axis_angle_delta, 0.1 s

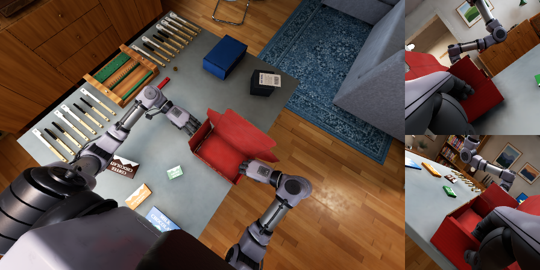R 354 -99 815, -1 28 -96, -9 96 28, 2, tips 17 41 122, 22 60 126, 5 57 126, -12 56 122, -30 54 110. L 367 219 840, -3 -44 -90, 5 89 -44, 96, tips 16 11 123, 26 -102 125, 5 -103 126, -16 -103 122, -39 -100 104. Base. Camera 204 28 1523, 26 17 -95, 55 -84 0

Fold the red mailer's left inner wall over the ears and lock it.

right position: -0.2 0.3 -1.0; rotation: -0.17 0.80 -0.57 0.8; gripper: 0.0; thumb: 0.2 2.7 -1.3; index: -0.2 -2.1 -0.9; middle: 0.0 -1.2 -0.5; ring: 0.0 -0.6 -0.2; little: 0.0 -0.4 -0.1
left position: 0.5 -1.7 1.7; rotation: -1.00 0.01 -0.07 7.2; thumb: 0.0 -0.1 0.1; index: 0.0 -0.1 0.0; middle: 0.0 0.0 0.0; ring: 0.0 0.0 0.0; little: 0.0 0.0 0.0
base: 0.0 0.0 0.0
